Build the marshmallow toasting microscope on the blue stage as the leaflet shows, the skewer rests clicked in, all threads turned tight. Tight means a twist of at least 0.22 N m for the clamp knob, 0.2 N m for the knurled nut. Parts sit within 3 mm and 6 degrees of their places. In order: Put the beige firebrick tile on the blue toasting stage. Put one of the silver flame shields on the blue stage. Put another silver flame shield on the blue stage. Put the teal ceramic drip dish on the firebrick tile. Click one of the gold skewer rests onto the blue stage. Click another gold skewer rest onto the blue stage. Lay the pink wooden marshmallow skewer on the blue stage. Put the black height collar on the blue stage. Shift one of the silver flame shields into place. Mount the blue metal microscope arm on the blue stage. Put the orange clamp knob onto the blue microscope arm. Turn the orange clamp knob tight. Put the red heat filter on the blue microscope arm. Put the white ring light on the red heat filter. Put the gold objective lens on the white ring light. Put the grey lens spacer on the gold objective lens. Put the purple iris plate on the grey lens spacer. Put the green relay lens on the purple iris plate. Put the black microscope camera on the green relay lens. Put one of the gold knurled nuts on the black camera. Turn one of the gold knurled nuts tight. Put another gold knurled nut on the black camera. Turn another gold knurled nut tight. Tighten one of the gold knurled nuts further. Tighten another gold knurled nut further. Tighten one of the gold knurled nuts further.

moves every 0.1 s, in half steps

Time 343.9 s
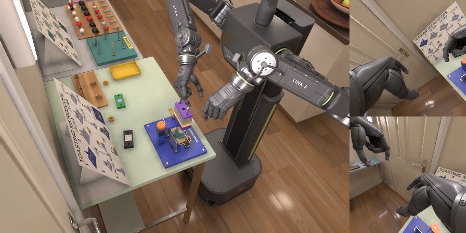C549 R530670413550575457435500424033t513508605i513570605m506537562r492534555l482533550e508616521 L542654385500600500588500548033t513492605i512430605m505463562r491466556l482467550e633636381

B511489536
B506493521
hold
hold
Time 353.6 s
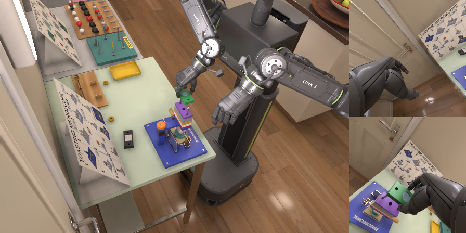C549 R523690438500600501409500459023t513514605i512562605m506538553r491535547l482535543e514609509 L547654381500600500584500554033t513492605i512430605m505463562r491466556l482467550e637636384

R504530500
hold
hold
hold
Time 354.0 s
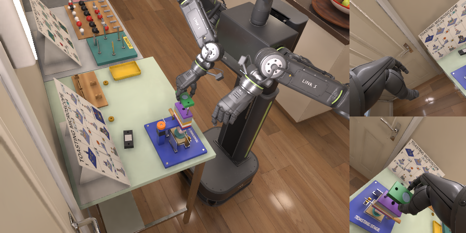C549 R524693438500600500409500459023t513514605i512562605m506538553r491535547l482535543e514611507 L547654382500600500584500554033t513492605i512430605m505463562r491466556l482467550e637636384

hold
R502506504
R504514505501500503500
R504520505
R504518505e507504485
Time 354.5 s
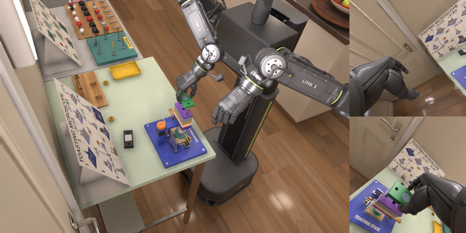C549 R524694439499600501409500459023t513514605i512562605m506538553r491535547l482535543e514611505 L547654382500600500584500554033t513492605i512430605m505463562r491466556l482468550e637636384

R502512504e506502490
hold
hold
hold
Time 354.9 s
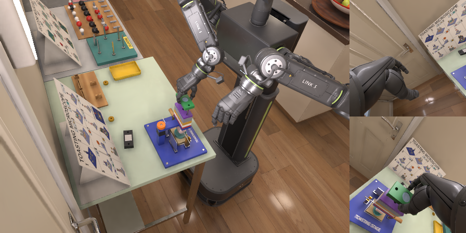C549 R524696439499600501409499459023t513514605i512562605m506538553r491535547l482535543e515611504 L547654381500600500584500554033t513492605i512430605m505463562r491466556l482467550e637636384

R501508503
R501516503
R501526503
R501532503
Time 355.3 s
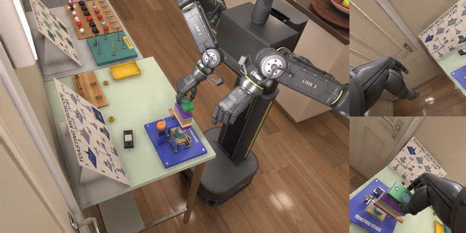C549 R524699439499600501409499459023t513514605i512562605m506538553r491535547l482535543e515612503 L547654381500600500584500554033t513492605i512430605m505463562r491466556l482467550e637636384

R501534503
R500534504
R501532503
R501528503
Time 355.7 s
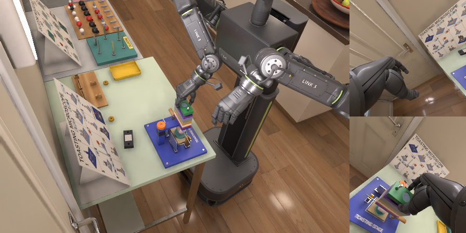C549 R524704439499600501409500459023t513514605i512562605m506538553r491535547l482535543e514615500 L547654381500600500584500554033t513492605i512430605m505463562r491466556l482468550e637636384

R501518503
hold
hold
hold
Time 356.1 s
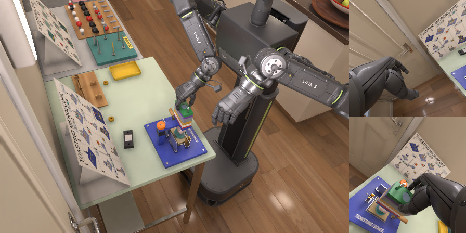C549 R524706439499600501409499459023t513514605i512562605m506538553r491535547l482535543e514616499 L547654381500600500584500554033t513492605i512430605m505463562r491466556l482468550e637636384

hold
Rt500506499i501493499
Rt499500500i500499500
Rt500499500i500501500
Rt500499500i500502500
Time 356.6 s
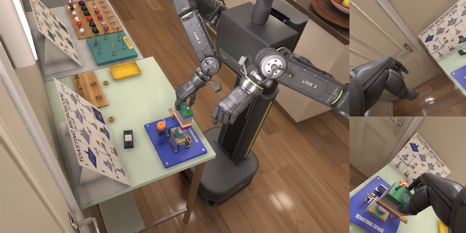C549 R524706439499600501409499459025t512513605i512563605m506538553r491535547l482535543e514616499 L547654381500600500584500554033t513492605i512430605m505463562r491466556l482468550e637636384

Rt500498500i500502500
Rt500497500i500503500
Rt500494500i500507500m500499503r500500502l500499503
Rm500498506r500499503
Rt500497500m500498506r501498504l500498505
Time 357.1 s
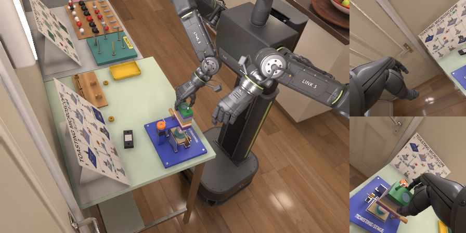C549 R524706439499600501409499459033t512507605i512570605m506537556r491535549l482534545e514616499 L547654381500600500584500554033t513492605i512430605m505463562r491466556l482467550e637636384

Rm500500505r500499505
R501486503m500500504l500500502
R501460503r500501503l501500502e504480519
R500430504r500500502e506466535
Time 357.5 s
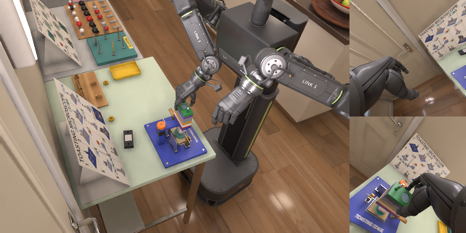C549 R524704438499600501409499459035t512506605i512571605m506536562r491534554l482533548e514615500 L547654381500600500584500554033t513492605i512430605m505463562r491466556l482467550e637636384

R498404503e507458549
R477410502500502500500l500500501e497470550
R442442499498508499500e482492540
R409486495498512499500e466514524
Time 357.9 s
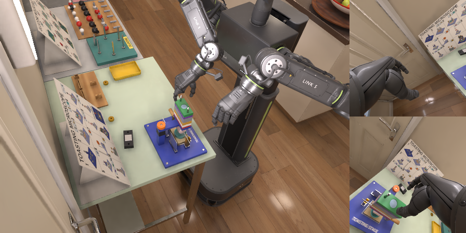C549 R521691438499600501408499460035t512506605i512571605m506536562r492534555l482533550e514610508 L547654382500600500584500554033t513492605i512430605m505463562r491466556l482468550e637636384

R388528491498516499500e458534507
R382554489500516500500e444558495
R380566491500516500500e436574493
R380572491500516500500e436580493
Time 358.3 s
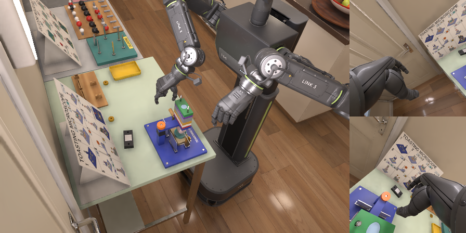C549 R503697436500600501405500468035t512506605i512571605m506536562r492534555l482533550e506617508 L547654381500600500584500554033t513492605i512430605m505463562r491466556l482467550e637636384

R379574493499518502500e436590497
R379574493499518502500e445590494
R379574493499518502500e448596496
R384580493497516501500e454598495
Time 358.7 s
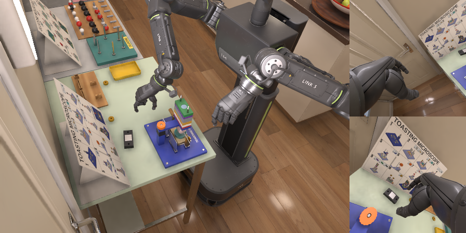C549 R484708434501600501403501477035t512506605i512571605m506536562r492534555l482533550e497631508 L547654382500600500584500554033t513492605i512430605m505463562r491466556l482467550e637636384

R397588494497514501500
R417598497499512502500e474594486
R444606498e479600484
R468612499e482606487
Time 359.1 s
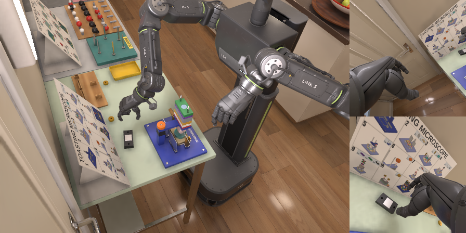C549 R469723433501600501401501484035t512506605i512571605m506536562r492534555l482533550e491646506 L547654381500600500584500554033t513492605i512430605m505463562r491466556l482468550e637636384

R486614500e487606487
R496610502e494594487
R501600503e496588491
R503576502e500574496
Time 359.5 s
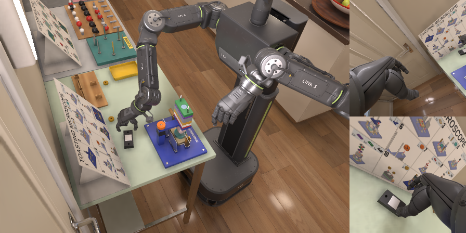C549 R467740433501600501401501485035t512506605i512571605m506536562r492534555l482533550e490661504 L547654381500600500584500554033t513492605i512430605m505463562r491466556l482468550e637636384

R503546502497500501500
hold
hold
hold
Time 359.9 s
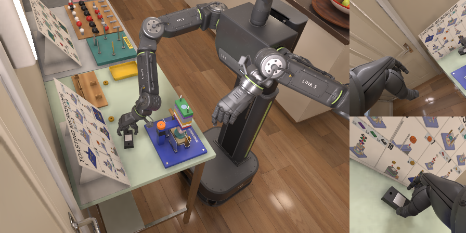C549 R467746433501600500401501485035t512506605i512571605m506536562r492534555l482533550e490667505 L547654381500600500584500554033t513492605i512430605m505463562r491466556l482467550e637636384

R501500503
hold
R500508504
R501526506499502502500
R501540506
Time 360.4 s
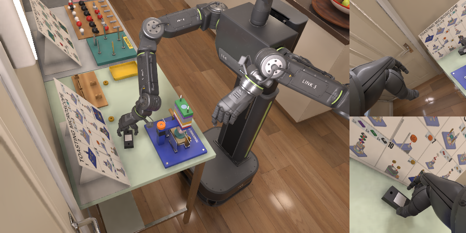C549 R467748433500600500401500485035t512506605i512571605m506536562r492534555l482533550e490668505 L547654381500600500584500554033t513492605i512430605m505463562r491466556l482467550e637636384

R501550503e508548495
R501542503e506548499
R501528503
hold
